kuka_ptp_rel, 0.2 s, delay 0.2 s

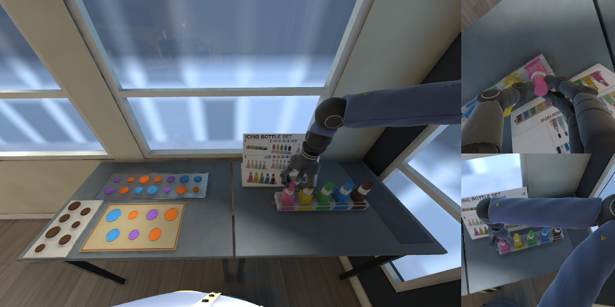R joints 113 39 -118 126 -66 6 106, 617 -163 953, 1 5 -100, 38 92 5, 14, tips 0 -18 174, 15 20 177, -15 17 177. Torso joints 696. Base. Camera 138 13 1520, 73 17 -66, 23 -97 0

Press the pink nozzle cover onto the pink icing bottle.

PTP_REL {A1 -0.26, A2 -0.03, A3 -0.07, A4 -0.06, A5 0.09, A6 -0.27, A7 -0.06}
GRIP(2.4)
SET_thumb({thumb_x 0.0, thumb_y -20.3, thumb_z 9.1})
SET_index({index_x 0.0, index_y 17.1, index_z 6.1})
SET_middle({middle_x 0.0, middle_y 16.1, middle_z 6.1})
